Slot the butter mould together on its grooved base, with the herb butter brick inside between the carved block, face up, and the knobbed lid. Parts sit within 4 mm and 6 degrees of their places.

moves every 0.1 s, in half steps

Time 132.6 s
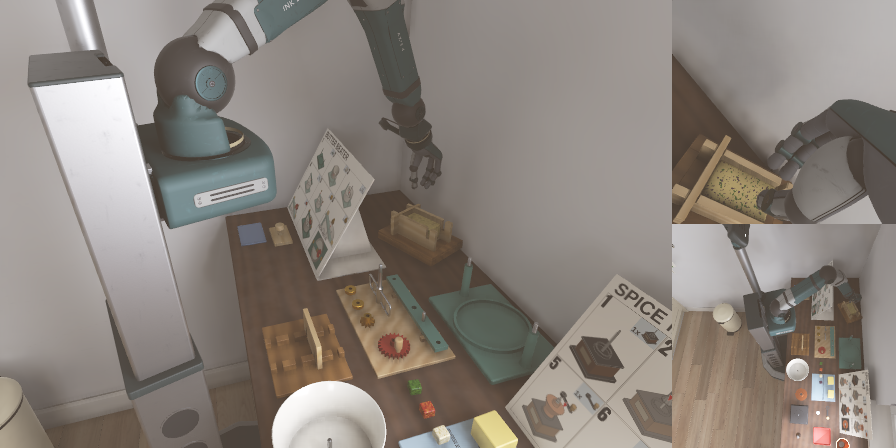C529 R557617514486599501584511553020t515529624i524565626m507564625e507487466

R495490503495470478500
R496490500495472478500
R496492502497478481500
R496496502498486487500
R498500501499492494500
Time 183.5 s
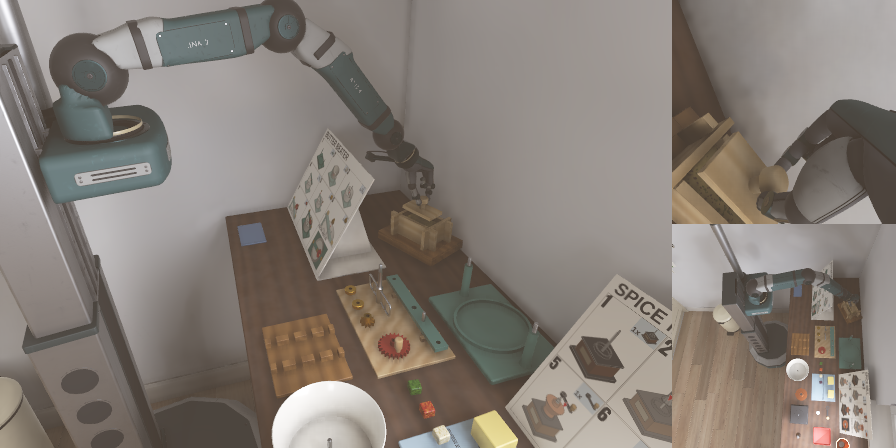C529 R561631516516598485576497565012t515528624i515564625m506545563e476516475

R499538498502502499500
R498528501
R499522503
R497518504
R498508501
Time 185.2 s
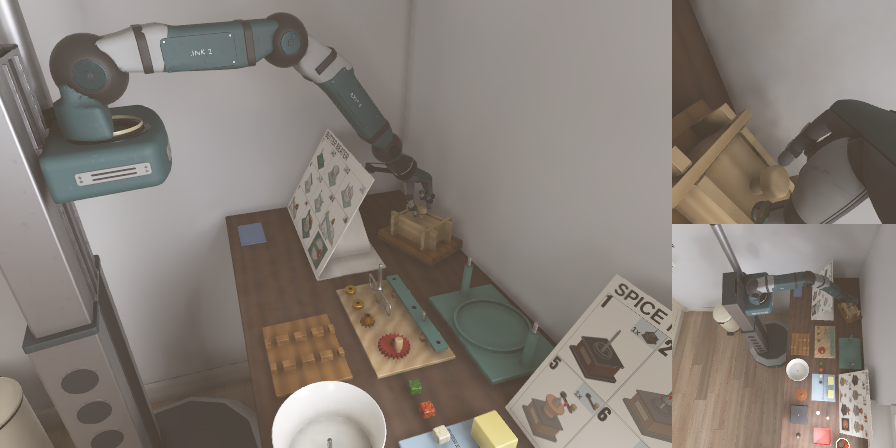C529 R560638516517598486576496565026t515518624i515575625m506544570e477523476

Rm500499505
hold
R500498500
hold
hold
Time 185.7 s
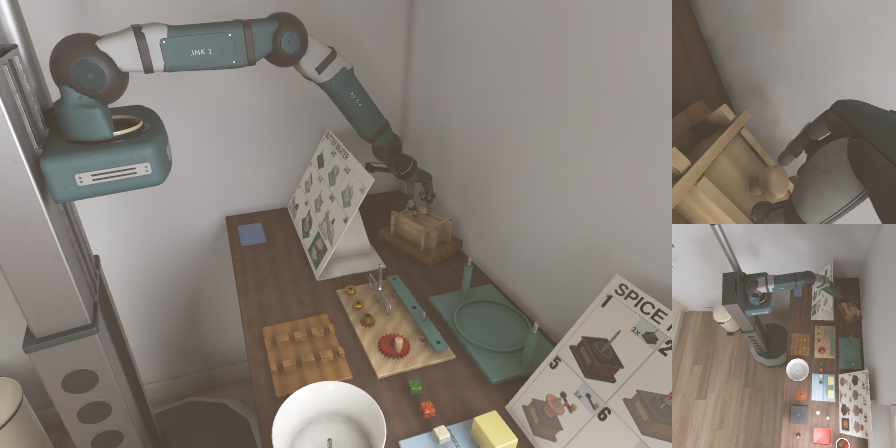C529 R560638516517598486576496565026t515518624i515575625m506543574e477523476

R500490500
R500476500
R500458496t500488501i500512500
R502444490t500481501i500519500
R503428480498502501500t500483500
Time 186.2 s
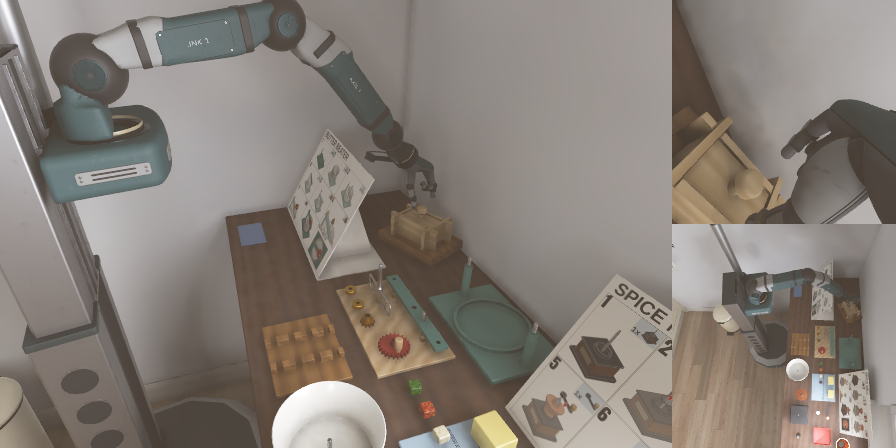C529 R561628515517597486576496565047t515505625i515590626m506544574e476515475

R503416470499506503500
R503406461501506502500
R503404458500506500500
R503414462500506500500
R503430470
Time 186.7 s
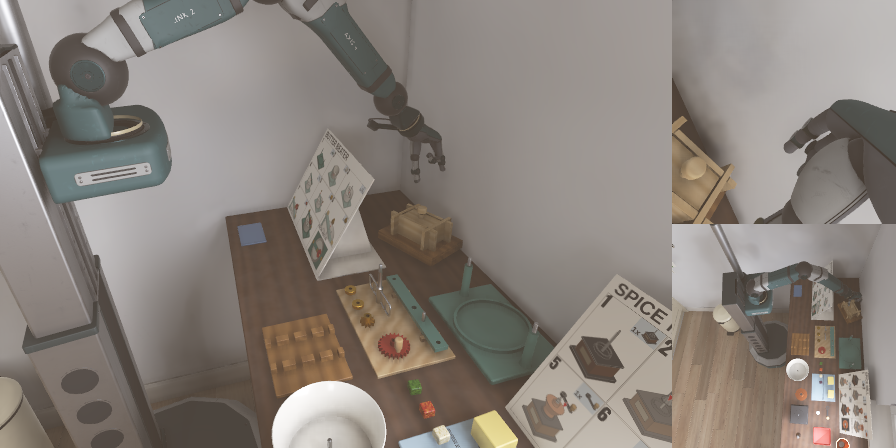C529 R561604506517598485579496561054t515499624i515594625m506544574e472495469

R503456479499504503500
R504480489
R503496496500500500500
hold
R500500500
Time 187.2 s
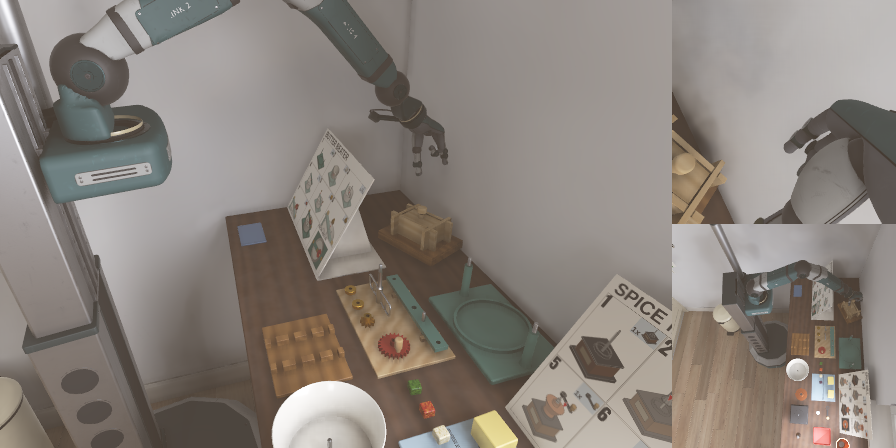C529 R561600504516598485580496560054t515499624i515594625m506544574e471491467

hold
hold
hold
hold
hold
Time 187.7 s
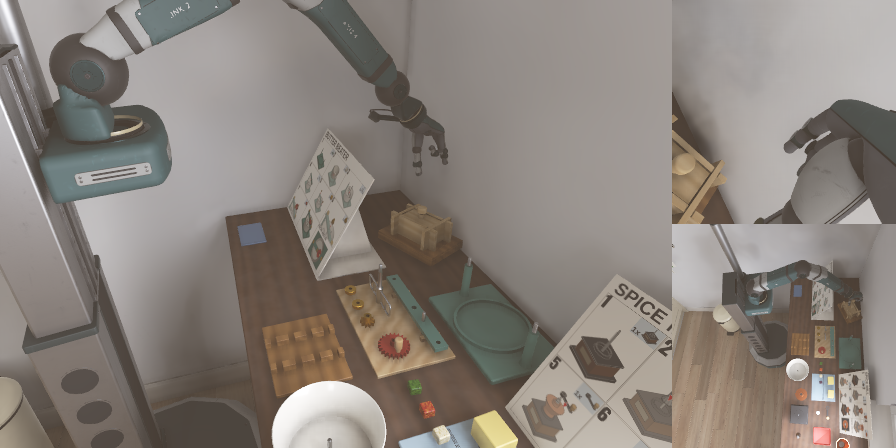C529 R561600504516598485580496560054t515499624i515594625m506544574e471491467

hold
hold
hold
hold
hold
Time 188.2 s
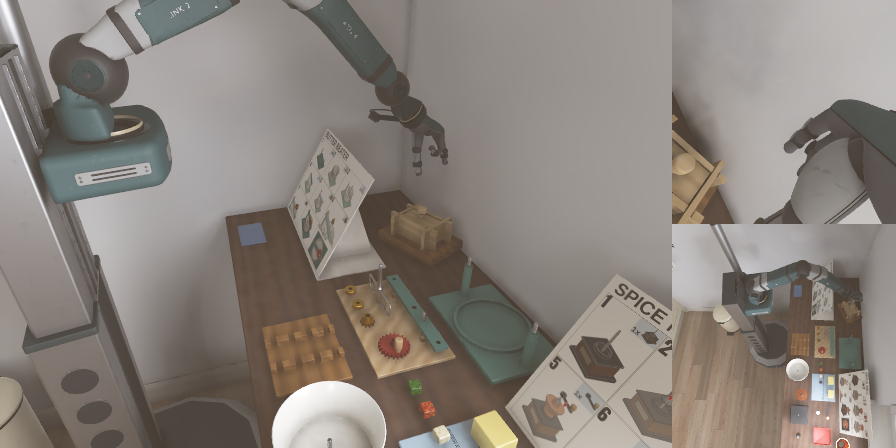C529 R561600504516598485580496560054t515499624i515594625m506544574e471491467

done
